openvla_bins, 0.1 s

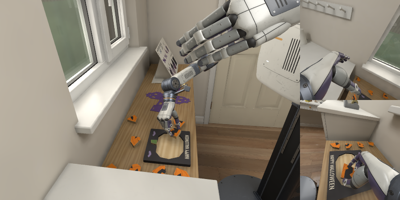R 113 145 865, 36 91 22, -65 41 -64, 29, tips 15 14 124, 16 73 125, 7 43 70, -10 40 62, -22 39 57. L 106 -110 345, -44 27 85, 82 -26 51, 96, tips 15 12 123, 21 -106 124, 4 -106 125, -13 -107 122, -28 -104 102. Base. Camera 1355, -5 -86 -51

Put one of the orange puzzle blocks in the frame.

131 135 121 128 114 118 39 128 128 128 128 128 128 128 128 128 128 128 128 128 128 128 128 128 128 128 128 128 255 128 128 128 128 128 128 128 128 128 128 128 128 128 128 128 128 128 128
